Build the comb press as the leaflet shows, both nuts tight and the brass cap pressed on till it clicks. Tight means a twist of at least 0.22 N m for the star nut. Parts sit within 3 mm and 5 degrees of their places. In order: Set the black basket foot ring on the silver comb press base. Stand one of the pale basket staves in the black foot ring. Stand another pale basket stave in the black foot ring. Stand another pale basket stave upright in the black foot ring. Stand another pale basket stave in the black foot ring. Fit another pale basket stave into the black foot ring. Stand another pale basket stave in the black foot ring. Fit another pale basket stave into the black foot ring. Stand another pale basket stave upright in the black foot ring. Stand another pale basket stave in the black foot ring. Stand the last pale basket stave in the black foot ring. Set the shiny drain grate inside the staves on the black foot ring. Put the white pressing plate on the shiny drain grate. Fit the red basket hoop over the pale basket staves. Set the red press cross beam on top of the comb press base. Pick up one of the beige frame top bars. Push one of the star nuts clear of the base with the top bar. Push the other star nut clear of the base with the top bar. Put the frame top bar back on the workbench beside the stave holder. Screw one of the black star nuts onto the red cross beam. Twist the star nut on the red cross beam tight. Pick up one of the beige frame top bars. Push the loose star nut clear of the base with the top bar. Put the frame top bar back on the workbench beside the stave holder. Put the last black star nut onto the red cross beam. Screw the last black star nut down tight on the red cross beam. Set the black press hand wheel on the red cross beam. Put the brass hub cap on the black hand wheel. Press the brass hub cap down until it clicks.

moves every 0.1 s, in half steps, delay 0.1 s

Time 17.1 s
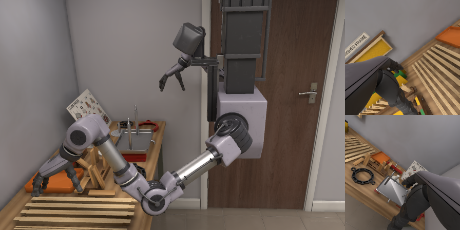C521 R500601621500600500400500506096t515488623i526605624m505606625r484606622l460602603e567596673 L412626435500600500600500493096t515512623i526395624m505394625r484394622l460398603e483642443

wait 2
Lr501511501l500502501
Lr504542494l505524507
Lr505563467l511553495
Lr503550447l512560467
Lr501522458l507538454
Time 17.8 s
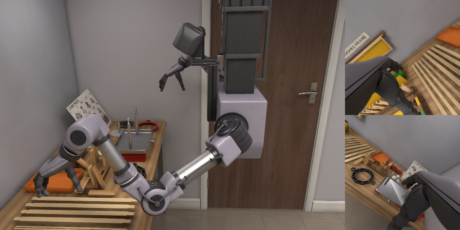C521 R500601621500600500400500506096t515488623i526605624m505606625r484606622l460602603e567596673 L412626435500600500600500493096t515512623i526395624m505394625r488438613l466426609e483642443

Lr500504480l501510466
Lr500501493l499498485
Lr500500495l500499494
R500496500e500496500 L500496500r500499496
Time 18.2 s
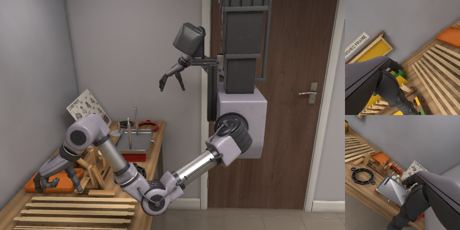C521 R500601621500600500400500506096t515488623i526605624m505606625r484606622l460602603e567596673 L412626435500600500600500493096t515512623i526395624m505394625r489461570l473462563e483642443

R500488500e500488500 L500488500e500488500
R500474500e500474500 L500474500l500500499e500474500
R500462500e507456498 L500462500e500462500
R498450499e532426491 L500450500e497452500
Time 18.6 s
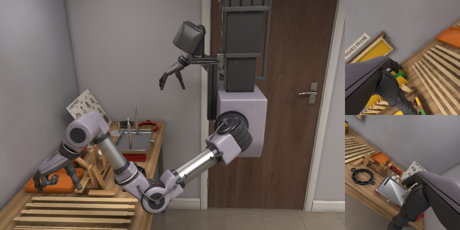C521 R500600621500600500400500506096t515488623i526605624m505606625r484606622l460602603e567593673 L412624435500600500600500493096t515512623i526395624m505394625r489460566l473463560e483640443

R498444499e542412487 L500446500e495448504
R500450500e519434494 L500452500e496452502
R500456500e499458502 L500456500e500456500
R498460499e494464501 L500460500e500460500
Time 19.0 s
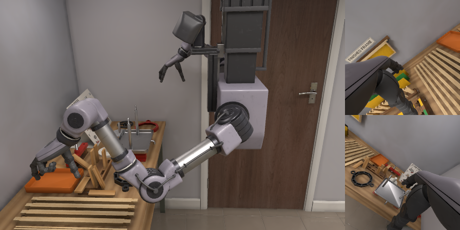C521 R500589621500600500400500507096t515488623i526605624m505606625r484606622l460602603e574577671 L413614435500600500600500493096t515512623i526395624m505394625r489460566l473462560e482629443

R500458500e500456500 L500458500e500458500
R500458500e503456500 L500458500e500458500
R500458500e503456500 L500458500e500458500
R500460500e494464501 L500460500e500460500
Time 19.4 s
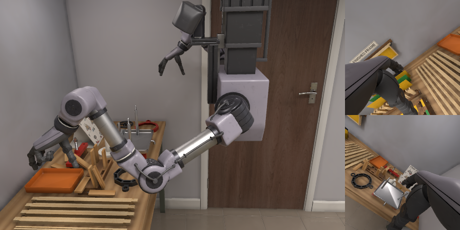C521 R500579621500600500400500506096t515488623i526605624m505606625r484606622l460602603e573569671 L413604435500600500600500493096t515512623i526395624m505394625r489460566l473462560e482620443

R500460500e499462502 L500462500e500460500
R500460500e497462500 L500460500e500458500
R500462500e496464502 L500460500e500460500
R500460500e500460500 L500460500e500460500
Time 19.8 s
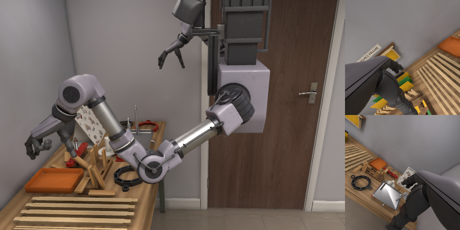C521 R500570621500600500400500507096t515488623i526605624m505606625r484606622l460602603e573560671 L413595435500600500600500493096t515512623i526395624m505394625r489460566l473462560e482612443

R500460500e500458500 L500460500e500460500
R500468500e478482506 L500468500e504466498
R498480499e450514513 L500480500e507476498
hold
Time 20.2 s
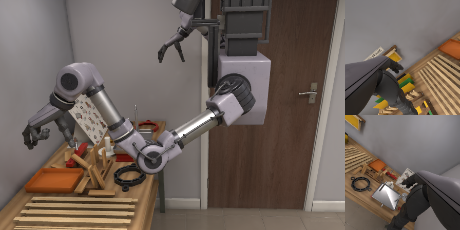C521 R500563621500600500400500507096t515488623i526605624m505606625r484606622l460602603e571554672 L413588435500600500600500493096t515512623i526395624m505394625r489460566l473462560e482604443

L500498500
hold
R502498501
hold
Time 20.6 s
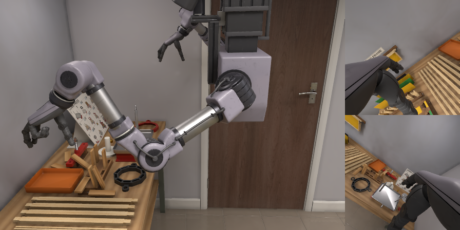C521 R500562621500600500400500506096t515488623i526605624m505606625r484606622l460602603e567556673 L413586435500600500600500493096t515512623i526395624m505394625r489460566l473462560e483602443

B500499498
B500492490
B499480477
B498468462
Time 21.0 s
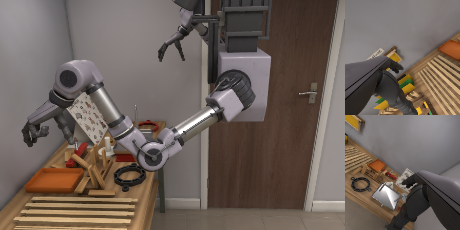C521 R501562623500600500400500508096t515488623i526605624m505606625r484606622l460602603e569556674 L411586437500600500600500492096t515512623i526395624m505394625r489460566l473462560e482602445

B497457448
B496448438
B495441430
B495439427
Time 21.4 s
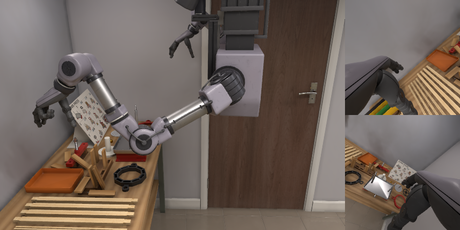C521 R517562648500600500402500521096t515488623i526605624m505606625r484606622l460602603e591556689 L402586477500600500598500478096t515512623i526395624m505394625r489460566l473462560e473602474

B494437424
B494439426
B495445433
B496453443
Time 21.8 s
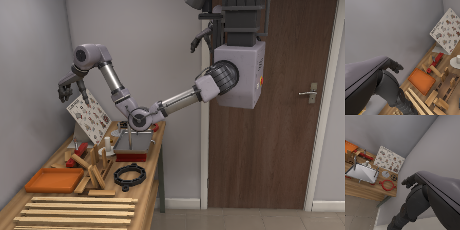C521 R544561678500600500408500540096t515488623i526605624m505606625r484606622l460602603e630556706 L399586532501600500592499460096t515512623i526395624m505394625r489460566l473462560e468602522

B497462453
B498473467
B500486482
hold
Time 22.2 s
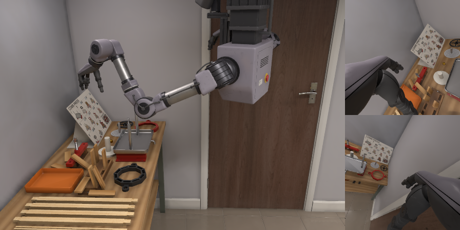C521 R571561699500600500416500554096t515488623i526605624m505606625r484606622l460602603e657556712 L405586578501600500584499446096t515512623i526395624m505394625r489460566l473462560e471602552

hold
hold
hold
hold
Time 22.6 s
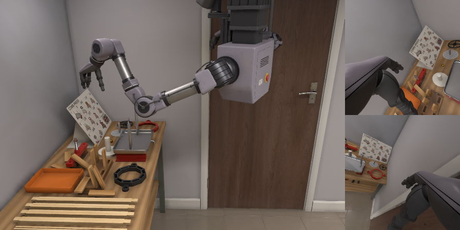C521 R574561700500600500417500555096t515488623i526605624m505606625r484606622l460602603e659556712 L406586582500600500583500445096t515512623i526395624m505394625r489460566l473462560e471602554

hold
L503518500498502499500t500498501i500501501m500502500
L507538500497504500500t500495501i500505501m500505500
L516568499496508499500t500492501i499508501m500508500
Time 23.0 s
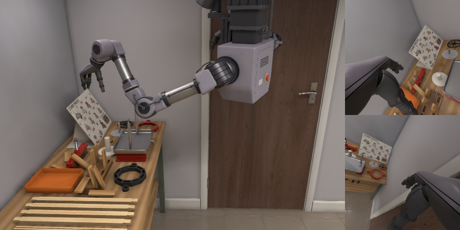C521 R574561701500600500417500555096t515488623i526605624m505606625r484606622l460602603e659556712 L406587583501600499583499444096t515512623i526395625m505394625r489460566l473462560e471603554

L520590500494510498500t500491501i499509500m500510500
L526604499494512498500t500490500i500505498m500511500
L527610498494514498500t500489500i500503498m500511500
L528610496494514498500t500489500i500504499m500511500
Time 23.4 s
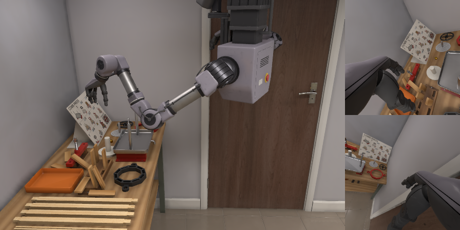C521 R574561701500600500417500555096t515488623i526605624m505606625r484606622l460602603e659556712 L411608582501600495578496438076t515499625i525408626m505408625r489460566l473462560e477615547

L525610496497514498500t500489500i499507500m500511500
L528612496498514496500t500495500i499510500m500505500
L529608495498514496500t500497500i499510500m500505500
L530610493500514497500t500497500i500505500m500503500
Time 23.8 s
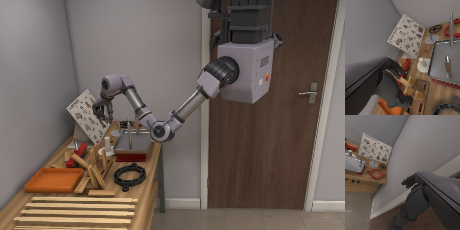C521 R574561701500600500417500555096t515488623i526605624m505606625r484606622l460602603e659556712 L417631581503600492571492430056t515488624i524417625m505418625r489460566l473462560e488627538

L533608493501514498500i500503500
L533606490501512498500i500502500m500502500
L534610491501512498500t500492499i500505499m500505499r500500498l500500498
L536610489502514497500t499500500i500501500m500501500r500499500l500500499
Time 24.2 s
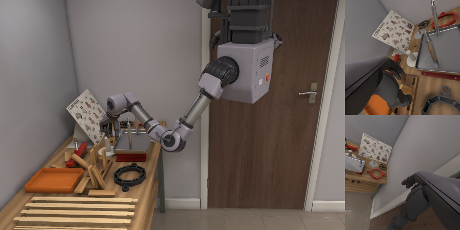C521 R574561701500600500417500555096t515488623i526605624m505606625r484606622l460602603e659556712 L423651580503600491565491424050t515486624i523421625m505421625r489460566l473462560e500635529

L534606488504514498500t500501500m500499500r500500501l500500501
L532602487503512500500t500503500r500500501l500500501
L534596488503510500500
L527574490503508500500
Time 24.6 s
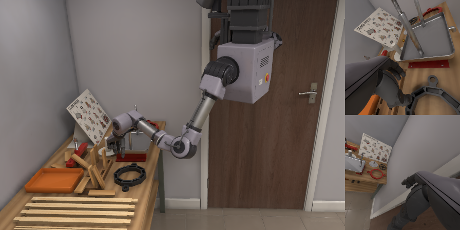C521 R574561701500600500417500555096t515488623i526605624m505606625r484606622l460602603e659556712 L431676577504600493556492418048t515485624i523422625m505422625r489460566l473462560e510640523

L519550492503506500500
L506524495
hold
hold
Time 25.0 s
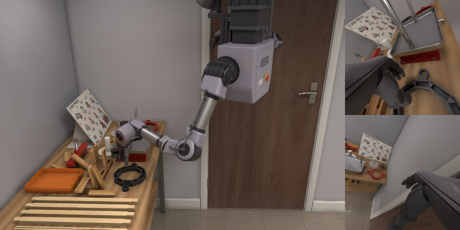C521 R575561701500600500417500555096t515488623i526605624m505606625r484606622l460602603e659556712 L434685575504600494553493416048t515485624i523422625m505422625r489460566l473462559e516641521

hold
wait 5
L500508500t500496500i500504500m500503500
L499518502t500495500i500505500m500505500
L499530502t500495500i500505500
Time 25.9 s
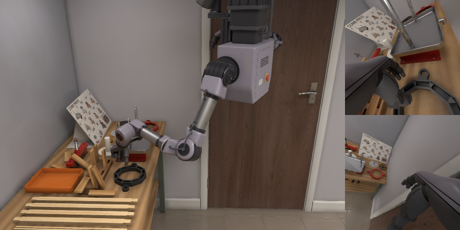C521 R574561701500600500417500555096t515488623i526605624m505606625r484606622l460602603e659556712 L434685575504600494553493416048t515485624i523422625m505422625r489460566l473462559e516641522

L498536503t500496500i500505500m500505500
L499532502t500496500i500505500m500505500
L499524502i500505500m500505500
L499512502499500502500t500497500i500505500m500505500
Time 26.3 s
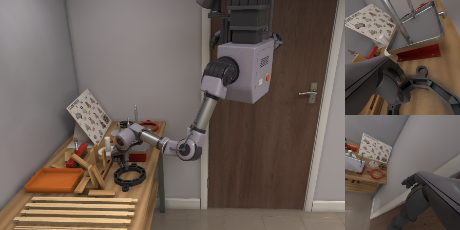C521 R574561701500600500417500555096t515488623i526605624m505606625r484606622l460602603e659556712 L434692576504600494553493416036t515479624i523429625m505428625r489460566l473462559e517643525

Lt500496500i500505500m500505500
L500500500i500505500m500505500
Lt500496500i500505500m500505500
Lt500496500i499505500m500505500
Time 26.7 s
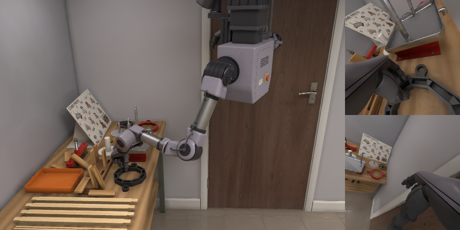C521 R574561701500600500417500555096t515488623i526605624m505606625r484606622l460602603e659556712 L434694576504600494553493416025t515475624i522435625m505435625r489460566l473462559e517643525

Lt500496500i500501500m500502500
Lt500494499i500504499m500503499
Lt501482495i499509497m500508496r500500497l500500498
Lt503472489i499515494m500513493
Lt503471488i499516494m500514493r500500497l500500497
Lt504470488i499517493m500515493r500500497
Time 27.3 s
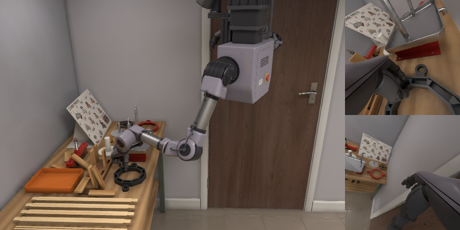C521 R574561701500600500417500555096t515488623i526605624m505606625r484606622l460602603e659556712 L434694576504600494553493416018t515472624i522438626m505438625r489460564l473462558e517643525

L500498500i499517494r500500497l500500498
L500490500r500500497l500500498
L499476502r500499497l500500498
L495456504
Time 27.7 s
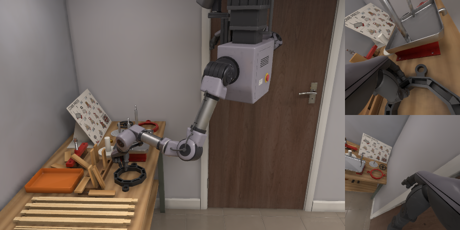C521 R575561701500600500417500555096t515488623i526605624m505606625r484606622l460602603e659556712 L434694576504600494553493416017t515471624i522439625m505439625r489460560l473462555e517643525

L491438508498498499500m500514494r500499497l500499498
L482420517497498498500
L474408525494498495500
L467402530493496492500r500499499l500499498
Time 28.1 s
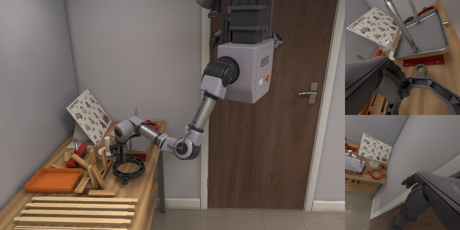C521 R575561701500600500417500555096t515488623i526605624m505606625r484606622l460602603e659556712 L431679578504600493554492416018t515472624i522440625m505440624r488459557l473462553e514641525

L465398533493494492500
L465398533492494491500
L469400531492494491500
L475402534493496492500
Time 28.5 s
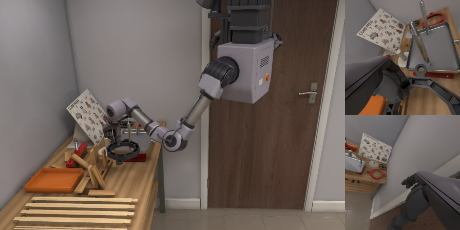C521 R575561701500600500417500555096t515488623i526605624m505606625r484606622l460602603e659556712 L425661584509599489556486419018t515472624i522440625m505440624r488458556l472461551e501637536

L477400538493496492500
L481404546495496494500
L485406554496498495500
L492418567
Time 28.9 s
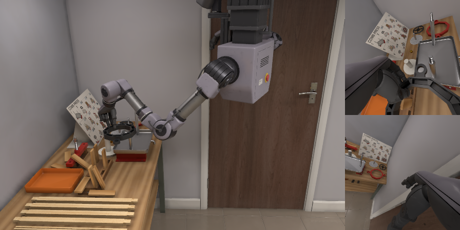C521 R574561701500600500417500555096t515488623i526605624m505606625r484606622l460602603e659556712 L421641592514598486558481421018t515472624i522440625m505440624r488458556l472461551e490630551

L498432579
L506448592
L510464596500502500500t503468487m500512495r500499500l500499500
L517478603502504501500
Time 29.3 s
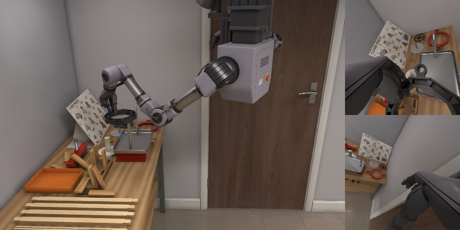C521 R575561701500600500417500555096t515488623i526605624m505606625r484606622l460602603e659556712 L421626611515598486558480421018t515472624i522440625m505440624r488458556l472461551e486621571

L520488606502504501500
L524498604500504500500
L527504603499506502500
L526510598499506504500
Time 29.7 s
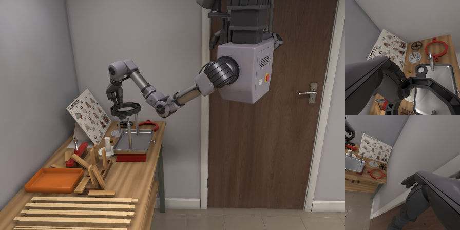C521 R575561701500600500417500555096t515488623i526605624m505606625r484606622l460602603e659556712 L425624630514598487556481419018t515472624i522440625m505440625r488457556l472460551e491615590

L526516592499506504500
L521514571499504504500
L514510548498504503500
L506504522
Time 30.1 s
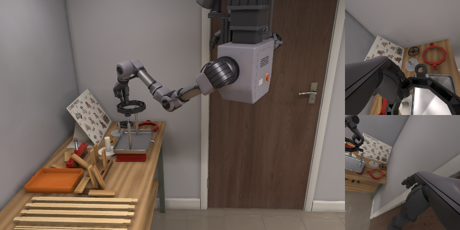C521 R575561701500600500417500555096t515488623i526605624m505606625r484606622l460602603e659556712 L430627649510599486553483417018t515472624i522440625m505440625r488457556l472460551e499612601

hold
hold
hold
L498512503
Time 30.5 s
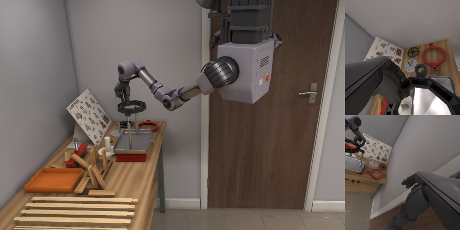C521 R575561701500600500417500555096t515488623i526605624m505606625r484606622l460602603e659556712 L431628651509599486552483417018t515472624i522440625m505440625r488457556l472460551e500612603

L496526505500500497500
L499542502
L500546500
L500538500
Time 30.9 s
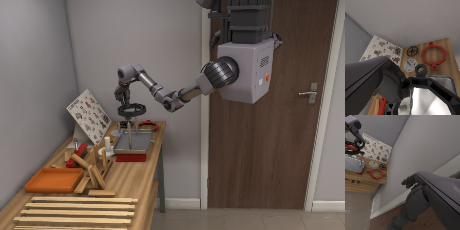C521 R574561701500600500417500555096t515488623i526605624m505606625r484606622l460602603e659556712 L431633652510599486552483417018t515472624i522440625m505440625r488457556l472460551e501613602

L499520502
hold
L500500500
hold
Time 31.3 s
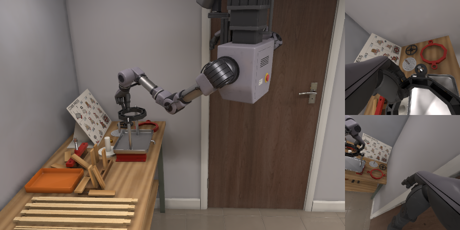C521 R575561701500600500417500555096t515488623i526605624m505606625r484606622l460602603e659556712 L431639652510599486552483416018t515472624i522440625m505440625r488457556l472460551e502615601

hold
L500498500
L500500500497500500500
L500502500
L500506500
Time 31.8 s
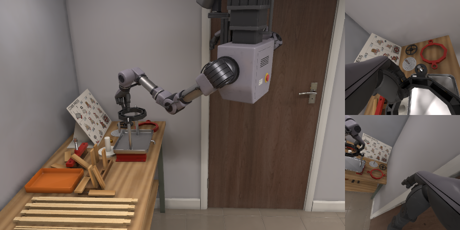C521 R575561701500600500417500555096t515488623i526605624m505606625r484606622l460602603e659556712 L431639652509599486552483417018t515472624i522440625m505440625r488457556l472460551e502616601

L500508500
L500510500t505468487m500512496
L500508500
L500504500
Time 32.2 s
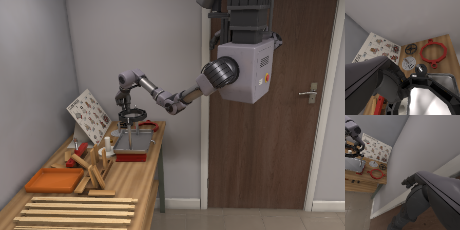C521 R575561701500600500417500555096t515488623i526605624m505606625r484606622l460602603e659556712 L431641652509598485552483417018t515472624i522440625m505440625r488457556l472460551e503616601

hold
hold
L499524502
L499554502
L501578498
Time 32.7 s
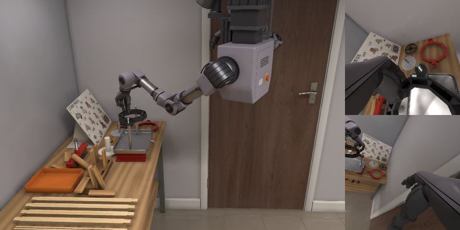C521 R574561701500600500417500555096t515488623i526605624m505606625r484606622l460602603e659556712 L431644652509599485552483417018t515472624i522440625m505440625r488457556l472460551e503617601

L500584500
L500590500
L500592500
L500592500
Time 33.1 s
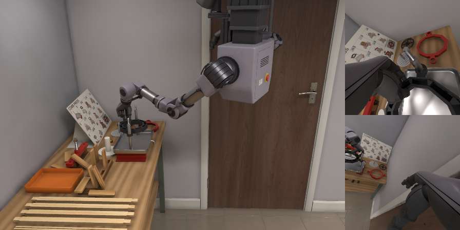C521 R575561701500600500417500555096t515488623i526605624m505606625r484606622l460602603e659556712 L431661652510598485552482417018t515472624i522440625m505440625r488457556l472460551e505622598

L500584500
L500562500
L500540500
L497518500
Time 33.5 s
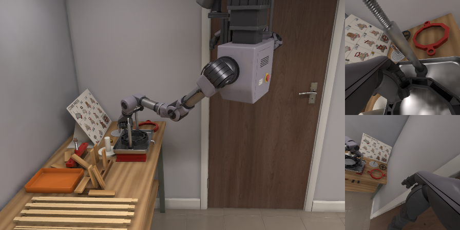C521 R575561701500600500417500555096t515488623i526605624m505606625r484606622l460602603e659556712 L431679652510598485552482417018t515472624i522440625m505440625r488457556l472460551e505624596

hold
hold
hold
L500500500500500500500t502483495i499508498m500506498
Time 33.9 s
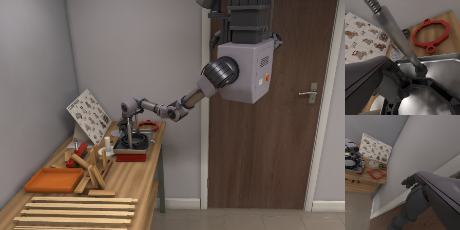C521 R574561701500600500417500555096t515488623i526605624m505606625r484606622l460602603e659556712 L431681652509599486552483417018t515472624i522440625m505440625r488457556l472460551e505623596

L500498500t499500500i500501500m500501500
Lt500501500i500499500m500499500
hold
Lt500499500i500499500m500499500
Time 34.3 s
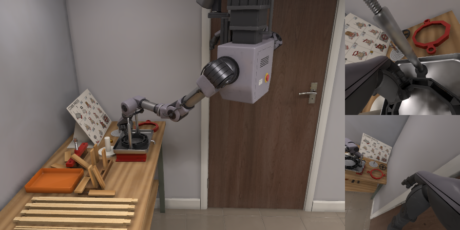C521 R574561701500600500417500555096t515488623i526605624m505606625r484606622l460602603e659556712 L431681652509599486552483416022t515475625i522438626m505439626r488457556l472460551e505624596

Lt500500499i500499500m500499500
Lt500503500i501495500m500494500
L502498501t500506499i501491499m500490499r500502504l500501504
L502488501t500508500i501489500m500489500r500501505l501503505
L500478500t500504500m500492500r500501505l501502506
L500472500r500501505l500501504
